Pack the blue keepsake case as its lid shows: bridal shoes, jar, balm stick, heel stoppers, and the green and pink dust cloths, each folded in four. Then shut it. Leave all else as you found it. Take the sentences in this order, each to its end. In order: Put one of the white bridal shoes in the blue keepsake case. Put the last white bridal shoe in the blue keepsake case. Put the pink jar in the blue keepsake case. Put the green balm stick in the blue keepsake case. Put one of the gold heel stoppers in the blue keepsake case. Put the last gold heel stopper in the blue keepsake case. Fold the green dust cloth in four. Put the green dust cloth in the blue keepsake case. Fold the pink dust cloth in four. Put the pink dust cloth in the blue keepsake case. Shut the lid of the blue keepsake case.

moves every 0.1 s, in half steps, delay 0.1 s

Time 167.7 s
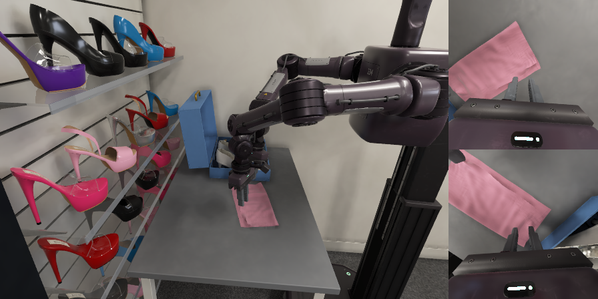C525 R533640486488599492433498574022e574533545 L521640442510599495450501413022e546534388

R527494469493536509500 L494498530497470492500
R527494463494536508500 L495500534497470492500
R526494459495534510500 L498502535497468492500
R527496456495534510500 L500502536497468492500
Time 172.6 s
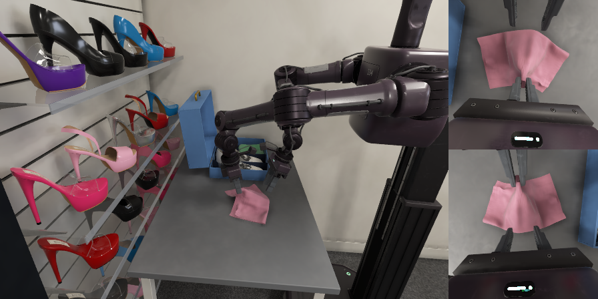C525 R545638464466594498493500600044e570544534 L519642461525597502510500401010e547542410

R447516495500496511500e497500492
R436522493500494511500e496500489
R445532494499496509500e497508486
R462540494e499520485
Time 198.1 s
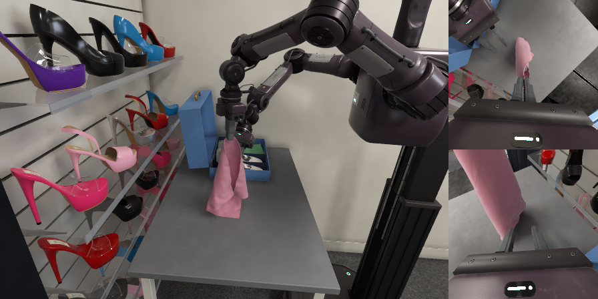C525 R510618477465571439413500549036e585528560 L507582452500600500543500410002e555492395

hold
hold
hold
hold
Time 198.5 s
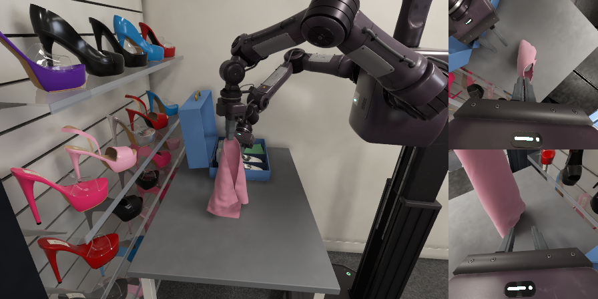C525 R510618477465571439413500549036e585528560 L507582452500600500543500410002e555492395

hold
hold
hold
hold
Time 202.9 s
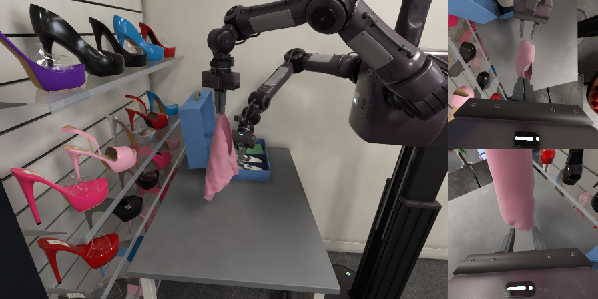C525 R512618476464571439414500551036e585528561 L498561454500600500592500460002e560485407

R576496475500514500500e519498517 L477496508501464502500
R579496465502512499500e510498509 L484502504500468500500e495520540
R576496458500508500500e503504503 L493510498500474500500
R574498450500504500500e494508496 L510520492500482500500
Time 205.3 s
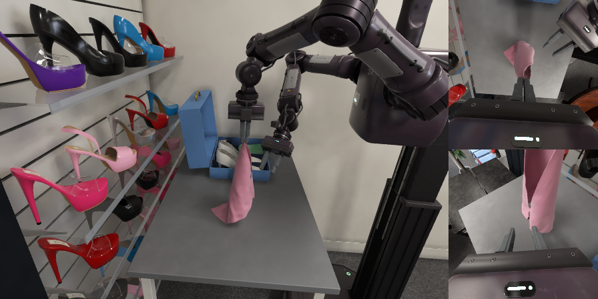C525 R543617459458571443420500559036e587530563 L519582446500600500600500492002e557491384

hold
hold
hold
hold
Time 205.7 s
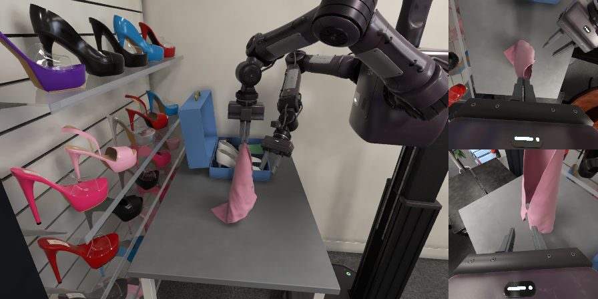C525 R542617459458571443420500559036e587530563 L519582446500600500600500492002e557491384

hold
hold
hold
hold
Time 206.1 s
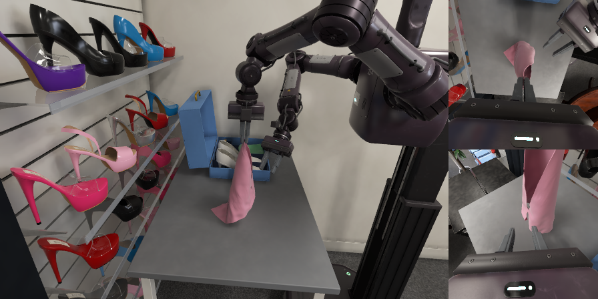C525 R542617459458571443420500559036e587530563 L519582446500600500600500492002e557491384

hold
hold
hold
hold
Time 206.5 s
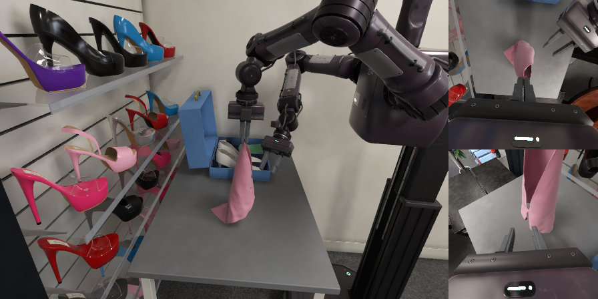C525 R542617459458571443420500559036e587530563 L519582446500600500600500492002e557491384

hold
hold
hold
R502512495500504500500
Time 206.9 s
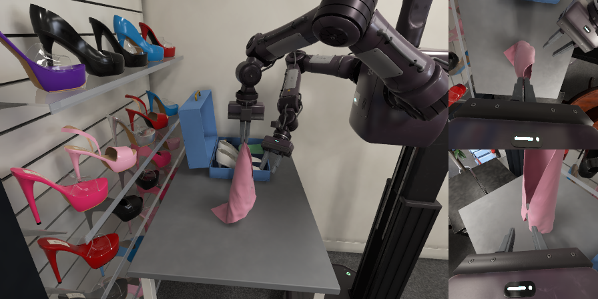C525 R542617459458571443420500559036e587530563 L519582446500600500600500492002e557491384

R502528489500508500500
R500546481500514500500e476536475
R500558477500518500500e472546463
R500566477500520500500e474556458
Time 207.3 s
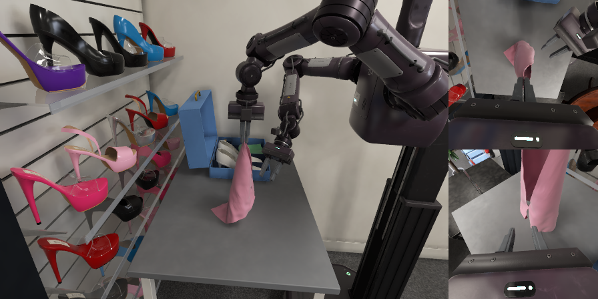C525 R542625456454571447424500566036e584535560 L519582446500600500600500492002e557491384

R500564477501520502500e479558459
R501550480501516502500e483544466
R502532489500512500500 L504498501
R502516495
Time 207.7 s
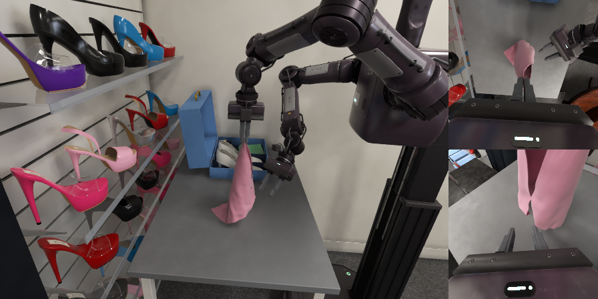C525 R542637451447571453434500575036e580546551 L519583446500600500600500492002e557491384

hold
hold
hold
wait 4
R496494495
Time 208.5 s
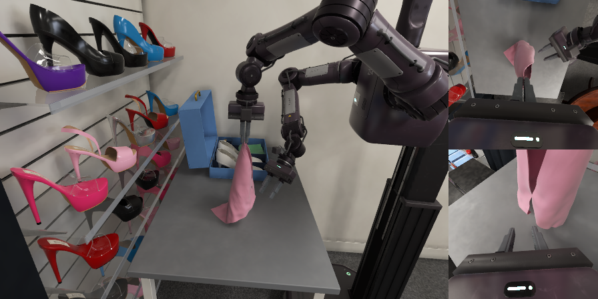C525 R542638451447571454435500576036e579548550 L519582446500600500600500492002e557491384

R488490490
R481484481
R476482475
R473488471
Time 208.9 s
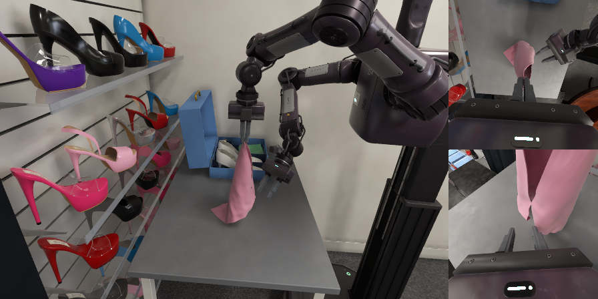C525 R538636448446571454435500576036e578548548 L519582446500600500600500492002e557491384

R471496472500500500478
R471498472
R473500478e485502471
R485506488
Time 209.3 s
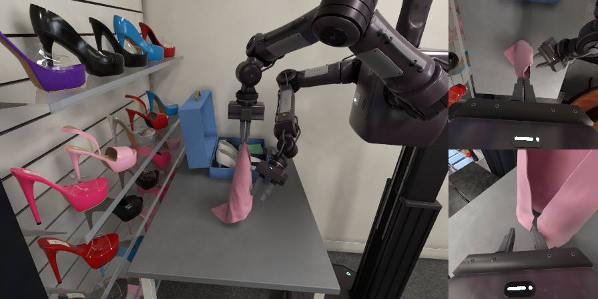C525 R532635442447571454435500576036e575549543 L519582446500600500600500492002e557491384

R495512498
R499512504
R501508504
R503504501
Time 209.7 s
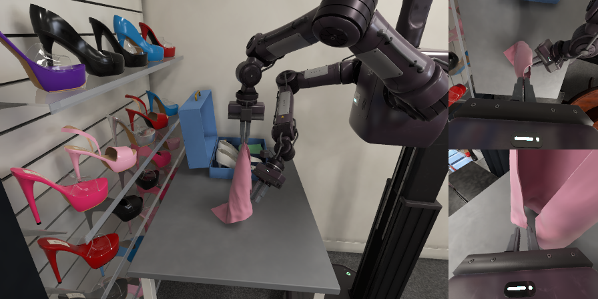C525 R530638441447571454435500576014e574550541 L519582446500600500600500492002e557491384

hold
hold
R503498501500500500486
hold
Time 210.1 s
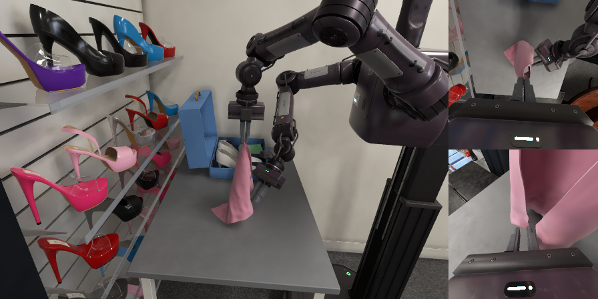C525 R530638441447571454435500576014e574550541 L519582446500600500600500492002e557491384

hold
hold
hold
hold
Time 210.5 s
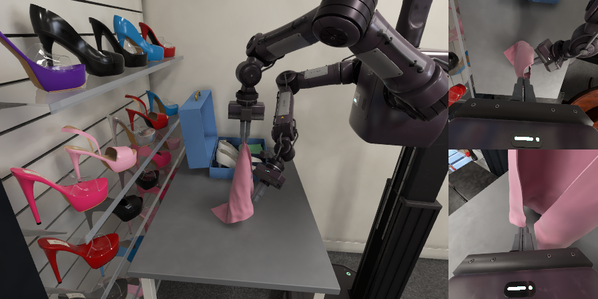C525 R530638441447571454435500576000e575550541 L519582446500600500600500492002e557491384

hold
hold
hold
hold
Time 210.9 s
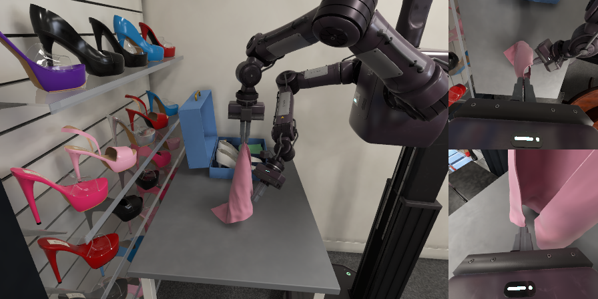C525 R530638441447571454435500576000e575550541 L519582446500600500600500492002e557491384

R502500499501500502540
R502500499501500502540
R502498499500500500540
R503498501500500500540
R503498501500500500530
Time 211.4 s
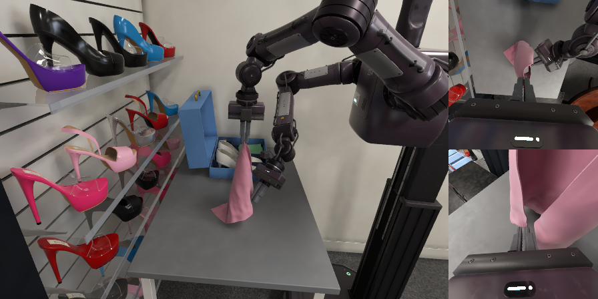C525 R530638441446571454435499576012e574550540 L519582446500600500600500492002e557491384

hold
hold
hold
hold
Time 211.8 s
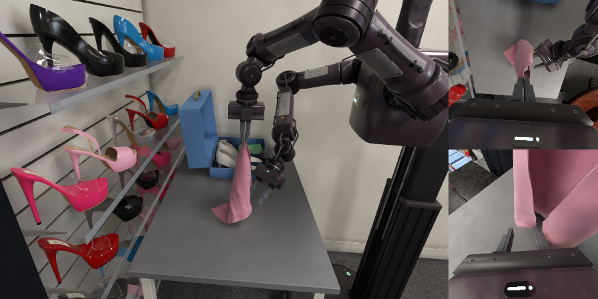C525 R530638441446571454435500576042e575550541 L519582446500600500600500492002e557491384

hold
hold
hold
hold
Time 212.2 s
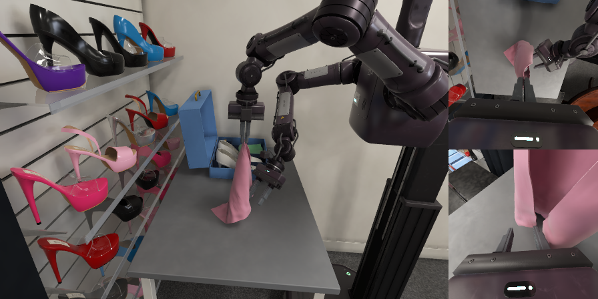C525 R530638441446571454435500576042e575550541 L519582446500600500600500492002e557491384

hold
hold
R512496509
R521494518
R534490528
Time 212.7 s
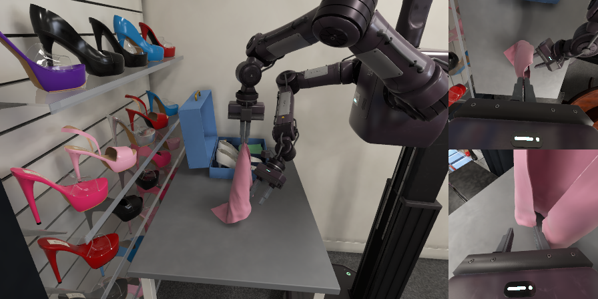C525 R531638442446571454435500576042e575550541 L519582446500600500600500492002e557491384

R541484532500502500488e514484533
R535466526498506501500e512480528
R522448513498510501500e507478521
R511434502500514500500e502480512
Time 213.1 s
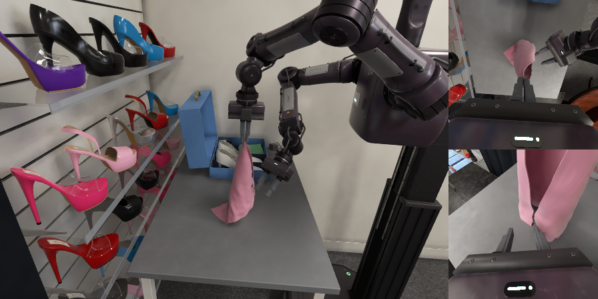C525 R538632448445571455437500578042e578547548 L519582446500600500600500492002e557491384

R506422494502516499500e497484503
R504418492502518499500e494490494
R504420492500516500500e492492488
R502434495501514502500e488494483
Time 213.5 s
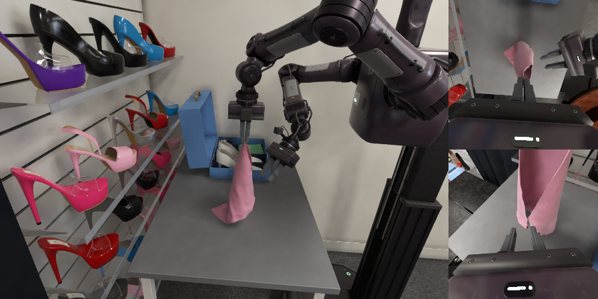C525 R539616447440571463447500585030e578543549 L519582446500600500600500492002e557491384

R501454496501510502500e488496483
R501476497
hold
hold
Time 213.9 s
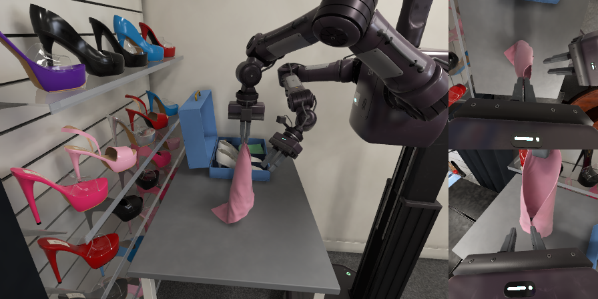C525 R539607447438570466452500588030e576542547 L519583446500600500600500492002e557491384

hold
hold
hold
hold
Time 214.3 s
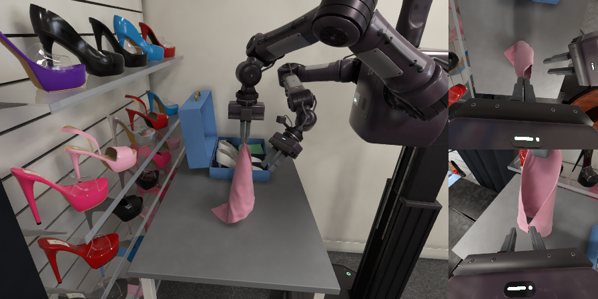C525 R539607447438570466452500588030e576542547 L519582446500600500600500492002e557491384

hold
hold
hold
hold
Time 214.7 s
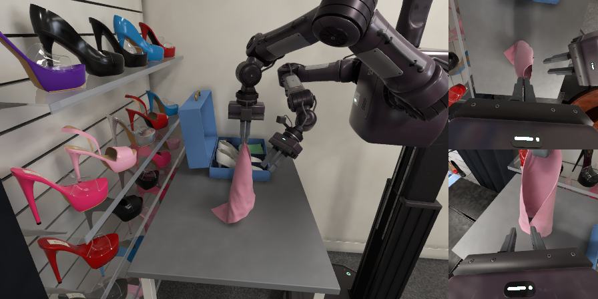C525 R539608447438570466452500588030e576542546 L519582446500600500600500492002e557491384

hold
hold
hold
hold
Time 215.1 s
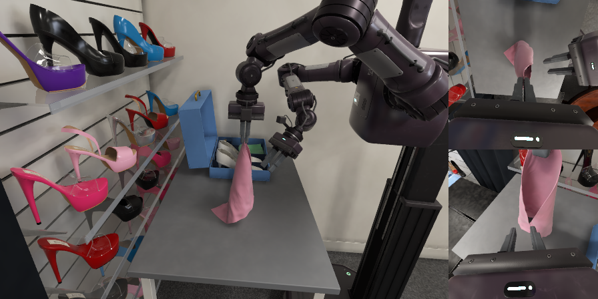C525 R539608447438570466452500588030e576542546 L519582446500600500600500492002e557491384

hold
hold
R494498494
R483498487
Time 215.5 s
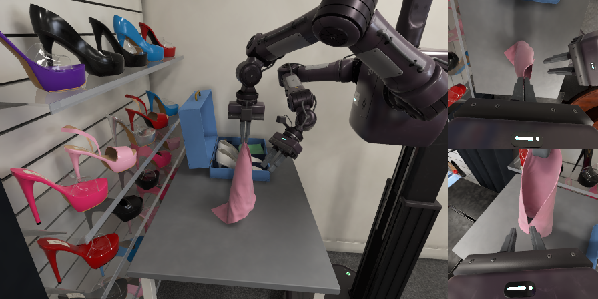C525 R539608447438570466452500588030e576542546 L519582446500600500600500492002e557491384

R471498483
R461498480
R458498477
R460500476e487496475
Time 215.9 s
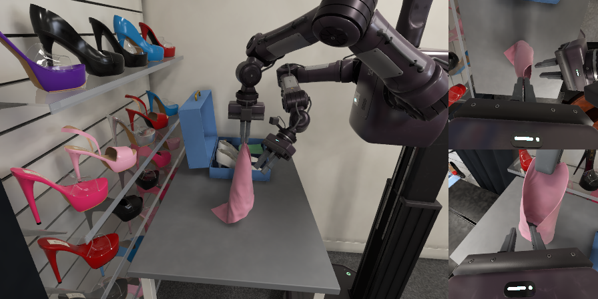C525 R532608442438570466452500588030e574543543 L519582446500600500600500492002e557491384

R465508480e489498476
R476518487e494504483
R490532495e499512492
R500542500500496500500e503512501
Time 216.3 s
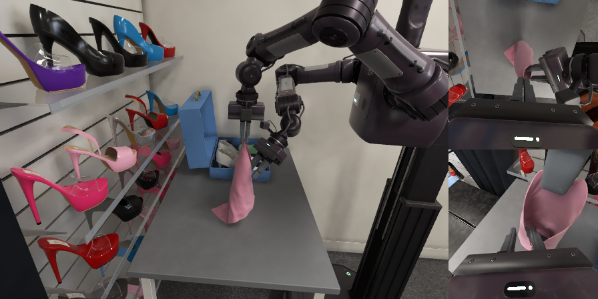C525 R524611439438570466452500588030e572543538 L519582446500600500600500492002e557491384

R503548503500490500500e503506509
R505548507500484500500
R505546509500482500500
R507546508500482500500
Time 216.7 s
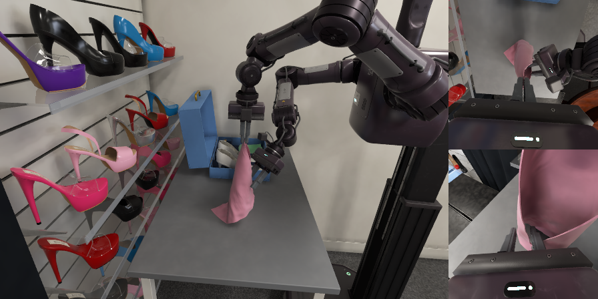C525 R525621439441571461445499583030e572545539 L519582446500600500600500492002e557491384

R512544509500484500500
R514542510498484501500
R517542511498484501500e505504507
R517540511500486500500e503506503
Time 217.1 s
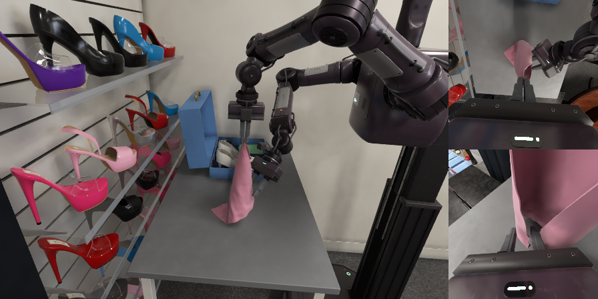C525 R527631441446571454435500576030e574547542 L519582446500600500600500492002e557491384

R513530508500488500500e503508501
R510522505500492500500
R505512502500496500500
hold
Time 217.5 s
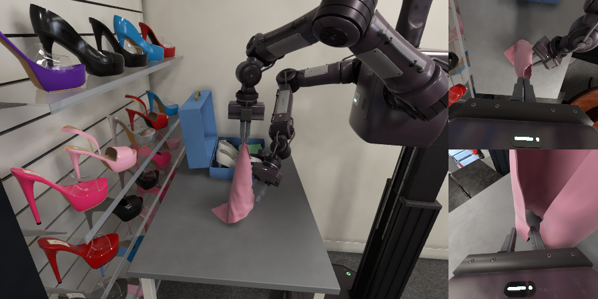C525 R529638443450571450429500570030e575548543 L519582446500600500600500492002e557491384

hold
hold
R503498501
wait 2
R499498498500500500470
hold
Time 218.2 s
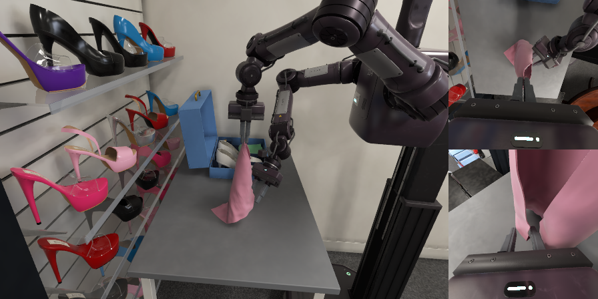C525 R529638443450571450429500570030e575548543 L519582446500600500600500492002e557491384

R499498496
hold
R501496497
hold
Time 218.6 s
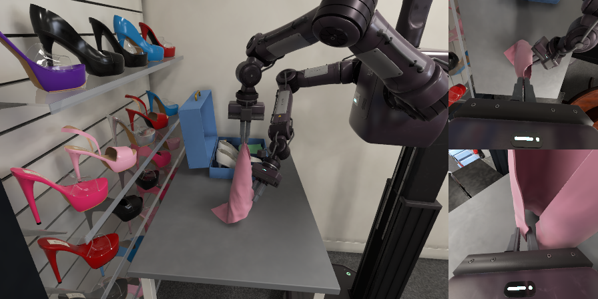C525 R528638442450571450429500570006e575548542 L519582446500600500600500492002e557491384

R502498499
hold
hold
hold
